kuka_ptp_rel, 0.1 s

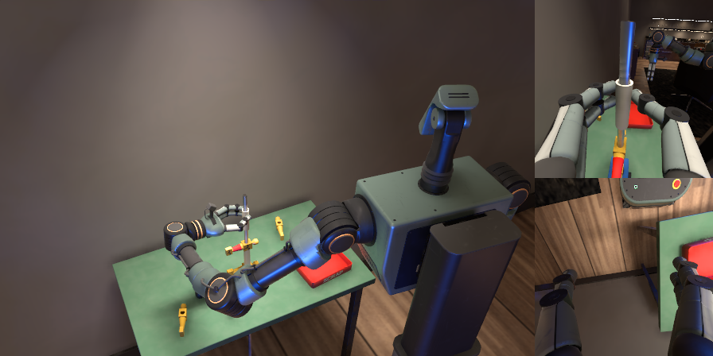R joints 0 -9 114 -10 -114 -94, 401 -201 154, 0 0 -100, 0 100 0, 126, tips 0 -75 146, 12 74 147, -12 74 147. L joints 5 49 74 134 -88 -5, 472 343 324, 22 -97 -11, -97 -23 0, 16, tips 0 17 146, 12 -17 147, -12 -17 147. Torso joints 735. Base. Camera -681 652 1422, 74 -25 -62, -32 -95 0

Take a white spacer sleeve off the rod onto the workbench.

L: PTP_REL {A1 2.17, A2 1.12, A3 0.84, A4 0.60, A5 -1.70, A6 2.76}
L: GRIP(1.6)
